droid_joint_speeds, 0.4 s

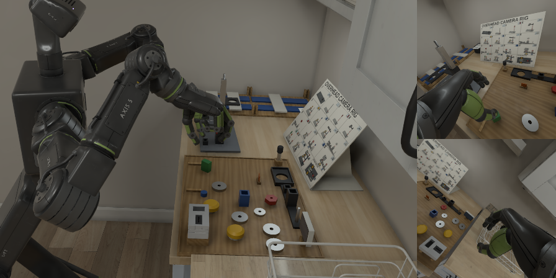R joints 123 87 -74 123 87 -95 39, 368 -382 1252, 18 -2 -98, 98 -10 18, 40, tips 15 19 124, 24 74 125, 6 74 125, -10 40 66, -22 39 60. L joints 108 25 -108 118 50 -84 139, 506 43 1056, 31 -28 -91, -84 -54 -12, 63, tips 15 -8 124, 24 -86 125, 7 -86 125, -10 -40 66, -21 -39 59. Torso joints 452. Base. Camera 126 -1154 1667, 27 85 -46, 96 -27 5

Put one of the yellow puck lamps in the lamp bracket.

[0.00, 0.00, 0.00, 0.00, 0.00, 0.00, 0.00, 0.58, 0.000, 0.000, 0.000, 0.000, 0.000, 0.000, 0.000, 0.000, 0.000, 0.000, 0.000, 0.000, 0.000, 0.000, 0.000, -0.05, -0.21, 0.05, -0.19, 0.12, 0.31, -0.60, 0.35, 0.000, 0.000, 0.000, 0.000, 0.000, 0.000, 0.000, 0.000, 0.000, 0.000, 0.000, 0.000, 0.000, 0.000, 0.000, 0.000, 0.000, 0.000, 0.000]
